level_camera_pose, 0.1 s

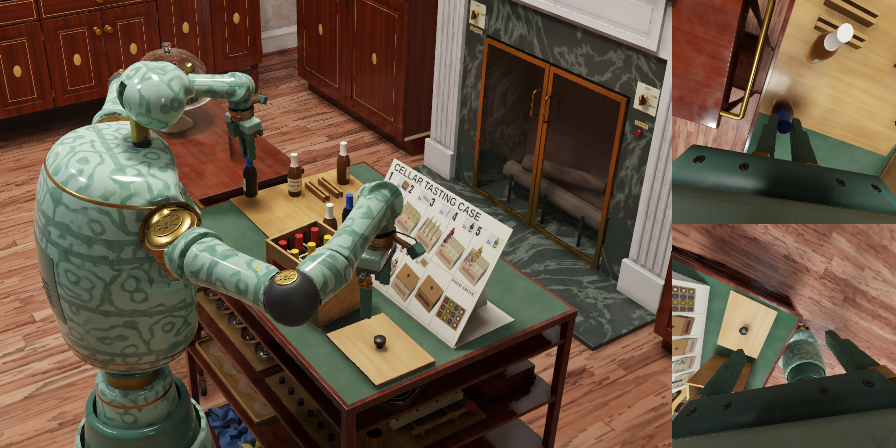R 78 1032 1452, -1 100 0, -34 0 -94, 110. L -242 1132 2266, 9 99 8, 63 0 -77, 18. Base. Camera 2072, 0 51 86, 100 0 0
R520758613499600500466500406110 L439783817509599508563500423018 B500500500

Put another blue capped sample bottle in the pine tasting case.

L440770816509599508563500423000
